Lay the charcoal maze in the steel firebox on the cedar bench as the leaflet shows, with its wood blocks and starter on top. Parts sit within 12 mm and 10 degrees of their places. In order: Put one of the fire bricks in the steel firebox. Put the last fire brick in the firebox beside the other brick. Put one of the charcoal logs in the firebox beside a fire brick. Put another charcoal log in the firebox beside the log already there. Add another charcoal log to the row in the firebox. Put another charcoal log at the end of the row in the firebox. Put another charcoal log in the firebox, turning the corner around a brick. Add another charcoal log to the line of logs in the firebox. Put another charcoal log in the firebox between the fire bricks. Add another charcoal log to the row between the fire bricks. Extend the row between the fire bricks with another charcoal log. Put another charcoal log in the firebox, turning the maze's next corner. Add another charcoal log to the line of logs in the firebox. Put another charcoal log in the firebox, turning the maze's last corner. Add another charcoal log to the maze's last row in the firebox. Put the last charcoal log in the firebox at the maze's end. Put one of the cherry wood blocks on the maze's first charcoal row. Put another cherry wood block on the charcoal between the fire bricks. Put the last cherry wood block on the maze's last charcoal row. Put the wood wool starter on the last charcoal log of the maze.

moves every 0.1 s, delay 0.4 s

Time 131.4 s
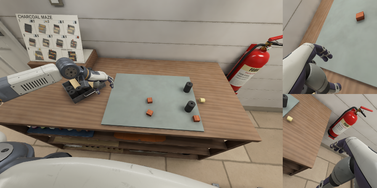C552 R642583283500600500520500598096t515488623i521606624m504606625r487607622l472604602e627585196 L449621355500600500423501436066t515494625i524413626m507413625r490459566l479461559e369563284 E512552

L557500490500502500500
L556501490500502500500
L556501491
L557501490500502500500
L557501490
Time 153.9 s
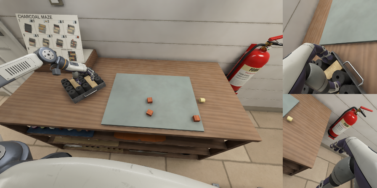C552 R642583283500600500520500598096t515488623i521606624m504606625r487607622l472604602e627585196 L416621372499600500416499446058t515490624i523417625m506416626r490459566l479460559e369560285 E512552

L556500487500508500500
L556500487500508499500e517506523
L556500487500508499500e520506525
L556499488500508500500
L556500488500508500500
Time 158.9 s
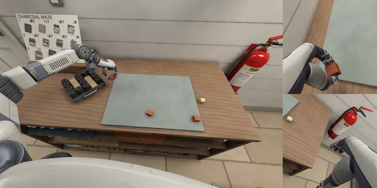C552 R642583283500600500520500598096t515488623i521606624m504606625r487607622l472604602e627585196 L449622383500600500414500449025t515475624i524435626m507435626r490457556l478458551e384568305 E512552

L453500525501492500500
L462500520
L473500514500498501500
L487500507
hold
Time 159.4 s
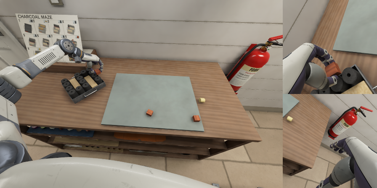C552 R642583283500600500520500598096t515488623i521606624m504606625r487607622l472604602e627585196 L423622397500600500424500435025t515475624i524435626m507435626r490457556l478458551e384567305 E512552

hold
hold
L499505501
L499509501
L499511501
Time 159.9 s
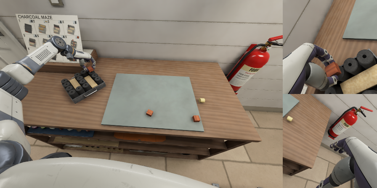C552 R642584283500600500520500598096t515488623i521606624m504606625r487607622l472604602e627585196 L411622403500600500427500432025t515475624i524435626m507435626r490457556l478458551e387567308 E512552

L499508500
L500505500
hold
hold
hold
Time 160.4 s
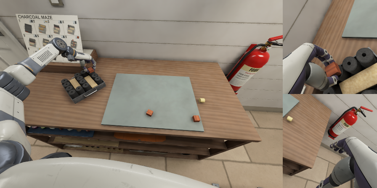C552 R642584283500600500520500598096t515488623i521606624m504606625r487607622l472604602e627585196 L411625403500600500427499432025t515475624i524435626m507435626r490457556l478458551e388569308 E512552

L500500500t501491498i499505498m500505498
L500499500t500499500i500500501m500501500
Lt500502500i500498500m500498500
L500497500t500504500i500496500m500496500
L502491498t500510500i500487499m500488500r500501502l500501501
L508485494t500515499i500483499m500483499r500504504l501503503
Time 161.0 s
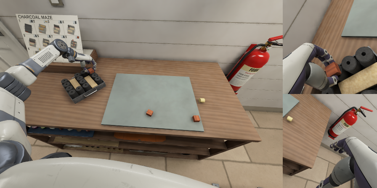C552 R642584283500600500520500598096t515488623i521606624m504606625r487607622l472604602e627585196 L411626403500600500427500432026t515475624i524435626m507435626r490457556l478458551e388569308 E512552

L522488484500499500500t500510500m500487500r500501505l501502505
L536496473500498500500i500494500r500501503
L544503466500497500500i500499500r499499505l500500502e480493479
L547506464500495499500l500499503
L548506465500495499500
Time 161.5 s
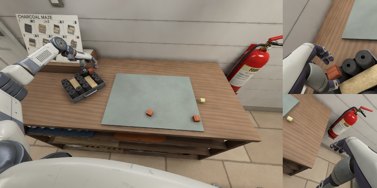C552 R642584283500600500520500598096t515488623i521606624m504606625r487607622l472604602e627585196 L413622401500600500427500432053t515488624i524420625m507420625r490459558l478460553e386568307 E512552

L548507464500495499500r500500502
L548507465500495499500l500500501
L547508465499494499500
L547507465499494500500r500501501
L547507465500495500500l501501501
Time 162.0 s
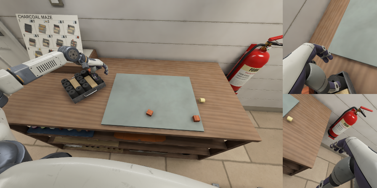C552 R642583283500600500520500598096t515488623i521606624m504606625r487607622l472604602e627585196 L435623385499600500432500427058t515490624i524417625m507417626r489458564l478460558e378565299 E512552

L548507465500495500500e510509510
L548508465500494499500e514512513
L547507466500494499500
L547507465499495500500
L547506465499495500500
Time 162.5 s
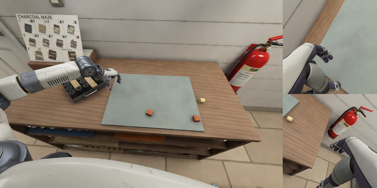C552 R642583283500600500520500598096t515488623i521606624m504606625r487607622l472604602e627585196 L459627367500600501438500421058t515490624i524417625m507417626r490460566l478461559e378567298 E512552

L547507465500495500500
L547508465500494500500
L547507465500495500500e542525520
L547507465500495500500
L544506468500496500500
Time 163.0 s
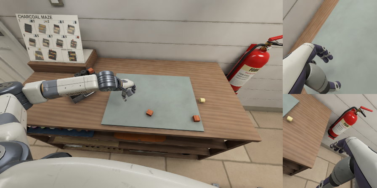C552 R642583283500600500520500598096t515488623i521606624m504606625r487607622l472604602e627585196 L483630350500600500446500416058t515490624i524417625m507417626r490460566l479461559e388576306 E512552

L535506473
L524504482
L513502490
hold
hold
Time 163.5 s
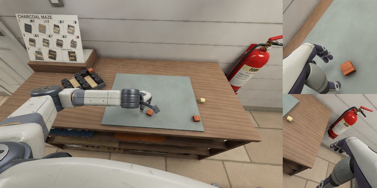C552 R642583283500600500520500598096t515488623i521606624m504606625r487607622l472604602e627585196 L506634333500600500454500411058t515490624i524417625m507417626r490460566l479461559e409590315 E512552

hold
L500509501t500488500i500512500m500512500
L501517502
L500520501t500488500i500512500m500513499e500504497
L500515500t500490500i500512500m500513499
L500508500t500490500i500510500m500506500
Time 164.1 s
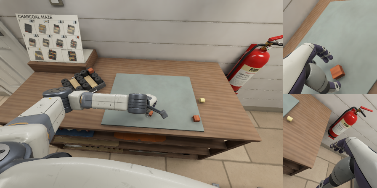C552 R642583283500600500520500598096t515488623i521606624m504606625r487607622l472604602e627585196 L511635330500600500454500411058t515490624i524417625m507417626r490460566l479461559e416593316 E512552

L500503500t500494500i500505500m499505500
Lt500496499i499501499m499502499
Lt501490497i499504499m499505498r500500498l500500498
Lt502483495i499508498m500508497r500500497
L500500500t502483495i499508498m500508497l501500497
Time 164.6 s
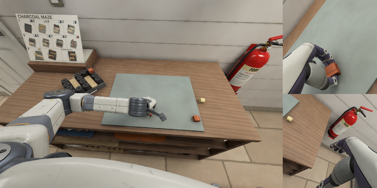C552 R642583283500600500520500598096t515488623i521606624m504606625r487607622l472604602e627585196 L511642330500600500454500411027t515476625i524434626m507434626r490460566l479461559e416595315 E512552

L500493500t502482495i499510497m500510496r500500497l501499497
L499484501r500500497
L494470504l501499498
L486462506r500500497l500500498
L474463512500502500500
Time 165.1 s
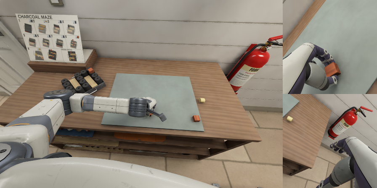C552 R642583283500600500520500598096t515488623i521606624m504606625r487607622l472604602e627585196 L511642330500600500454500411025t515474624i524434626m506434625r490460563l479461557e416595315 E512552

L463469517500503501500r500499497l500500498e460470495
L455480522500504500500e452469486
L451488524500505500500
L449495524500505500500r500499498l500499499
L449497524500505500500
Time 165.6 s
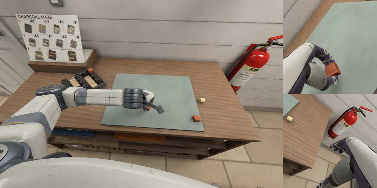C552 R642583283500600500520500598096t515488623i521606624m504606625r487607622l472604602e627585196 L506628332500600500453500412025t515475624i524435625m507435625r490460559l479460553e410588316 E512552

L449500524500505500500
L449500524500505500500
L449500524500505500500r500498499l500499499
L449500524500505500500
L449500524500505500500
